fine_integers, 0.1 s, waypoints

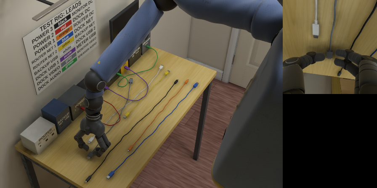R 734 57 22, -4 25 -97, -99 -17 0, 25, tips 0 -24 159, 15 23 160, -15 23 160. Base. Camera -12 810 1370, 39 -61 -69, -84 -55 0
73370,5692,2167,-22665,19090,2938,2511,0,-2449,15882,1517,2300,16005,-1517,2324,16035,0,0,0

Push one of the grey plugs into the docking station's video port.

73432,5689,853,-22662,19034,2946,2490,0,-2437,15947,1517,2280,16002,-1517,2208,16022,7,1,2
